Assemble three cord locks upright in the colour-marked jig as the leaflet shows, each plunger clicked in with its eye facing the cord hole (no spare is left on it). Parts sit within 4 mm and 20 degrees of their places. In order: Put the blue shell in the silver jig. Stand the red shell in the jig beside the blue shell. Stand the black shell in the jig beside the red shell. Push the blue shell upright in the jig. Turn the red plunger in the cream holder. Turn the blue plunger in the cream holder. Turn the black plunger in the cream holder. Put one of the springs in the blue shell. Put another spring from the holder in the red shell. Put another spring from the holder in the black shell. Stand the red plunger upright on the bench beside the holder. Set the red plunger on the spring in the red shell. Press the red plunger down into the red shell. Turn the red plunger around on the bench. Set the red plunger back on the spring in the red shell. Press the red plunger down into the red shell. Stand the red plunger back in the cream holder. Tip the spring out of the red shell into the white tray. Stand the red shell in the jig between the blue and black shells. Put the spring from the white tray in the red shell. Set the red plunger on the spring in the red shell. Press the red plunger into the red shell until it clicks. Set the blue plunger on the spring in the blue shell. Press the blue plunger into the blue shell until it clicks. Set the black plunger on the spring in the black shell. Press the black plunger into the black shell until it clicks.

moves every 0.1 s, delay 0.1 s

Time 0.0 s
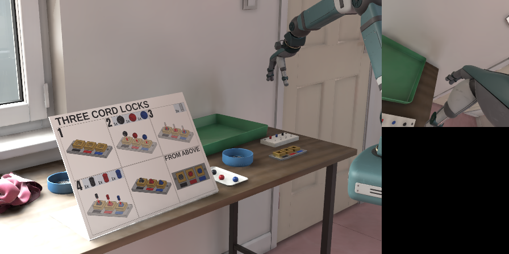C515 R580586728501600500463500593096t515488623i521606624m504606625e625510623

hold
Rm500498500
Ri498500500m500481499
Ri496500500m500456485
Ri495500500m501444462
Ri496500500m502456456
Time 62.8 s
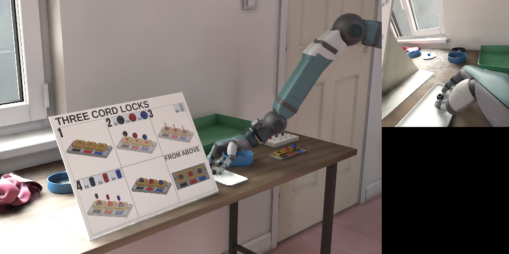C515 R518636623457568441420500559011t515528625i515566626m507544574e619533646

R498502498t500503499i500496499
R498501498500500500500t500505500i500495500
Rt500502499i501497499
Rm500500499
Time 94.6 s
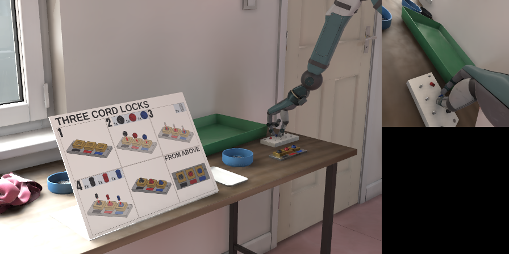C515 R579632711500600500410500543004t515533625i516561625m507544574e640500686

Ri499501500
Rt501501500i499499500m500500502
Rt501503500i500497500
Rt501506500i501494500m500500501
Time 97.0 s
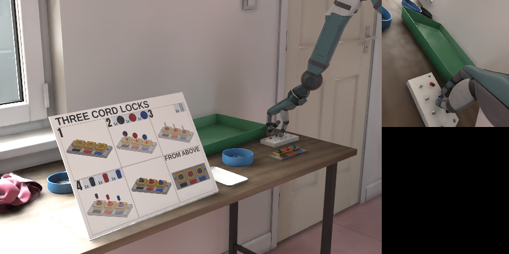C515 R579632711500600500410500543004t516534624i516560626m507545579e640500686

Rt499507499i501493499
hold
hold
hold
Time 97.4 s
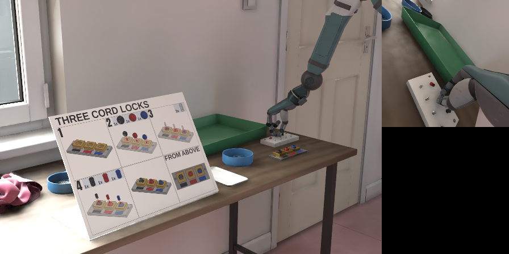C515 R579632711500600500410500543000t515537624i516557626m507545579e640500686

hold
hold
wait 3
Rt500500501i500501500
Rt500497500i501503500
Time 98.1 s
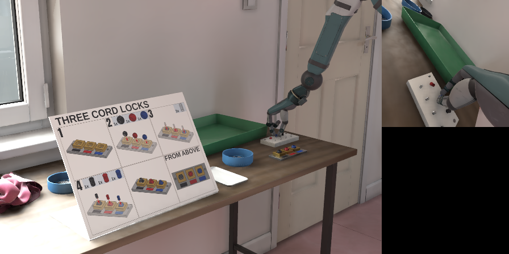C515 R579632711500600500410500543000t515537624i516557626m507545579e640500686

Rt500495500i501505500
Ri500504500
hold
Rt501499500i498501500
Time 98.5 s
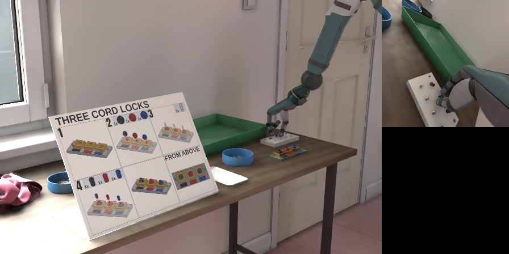C515 R579632711500600500410500543005t515533625i517562626m507545579e640500686

Rt502500500
Rt502501500i500499500
Rt501504500i501496500
Rt500506499i501494499
Rt500507499i501493499
Rt499505499
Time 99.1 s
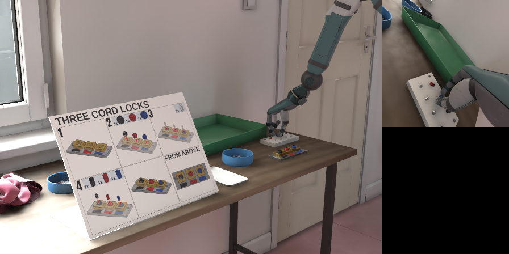C515 R579632711500600500410500543000t516536624i516558625m507545579e640500686

hold
Rt499503500
hold
hold
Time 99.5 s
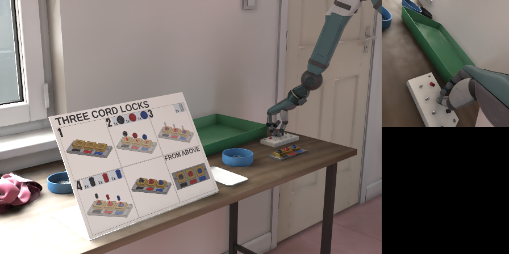C515 R579632711500600500410500543000t515537624i516557626m507545579e640500686

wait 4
Rt501502499i500498499
Rt500498500i499502500
Rt500495500i499505500
hold
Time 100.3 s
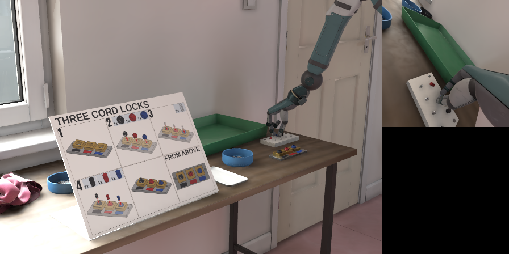C515 R579632711500600500410500543000t516537625i516558626m507545579e640500686

hold
hold
Ri501501500
Ri500499500
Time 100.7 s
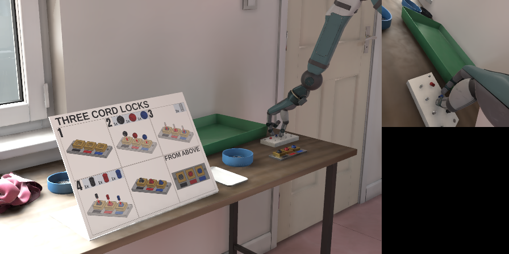C515 R579632711500600500410500543006t515533625i516562626m507545579e640500686

Ri499500500m500499498
Rt500499500i499500500m500498496
hold
Rt500506500i501494500
hold
Ri501494500
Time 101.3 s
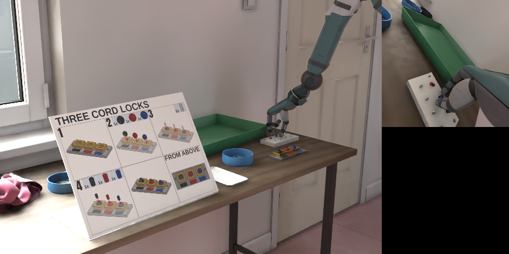C515 R579632711500600500410500543002t515534625i516559626m507543575e640500686

Rt500506500i501494500
Rt500504499i500496499m500500499
Ri500496498m500500498
R500500500500500499500t500503498m500500497
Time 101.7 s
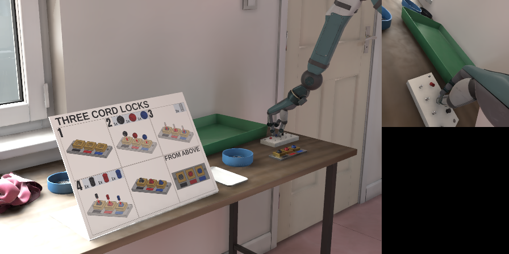C515 R579632711500600500410500543000t515537626i516557627m507543575e640500686

hold
R500500501500500500500
Rm500500498
R500500500
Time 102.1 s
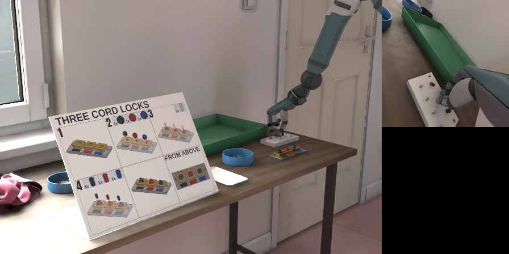C515 R579632712500600500410500543000t515537625i516556626m507543572e640500686

hold
hold
hold
hold
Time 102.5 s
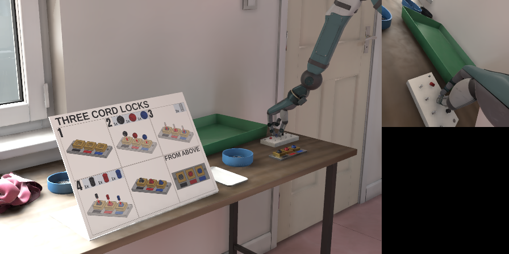C515 R579632711500600500410500543000t515537625i516556626m507543570e640500686

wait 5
Rt500501499i500499499m500500501
Rt500496500i500504500m500500502
Rt500495500i500505500m500500503
Rm500500503
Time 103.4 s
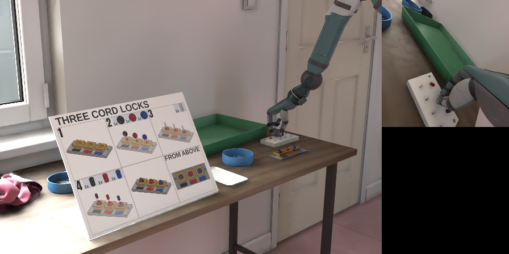C515 R579632711500600500410500543000t515535624i516558625m507543572e640500686

Rt501498500m500501503
Ri499501500m500501503
Rt501501500i499499500
Rt501502500i500497500
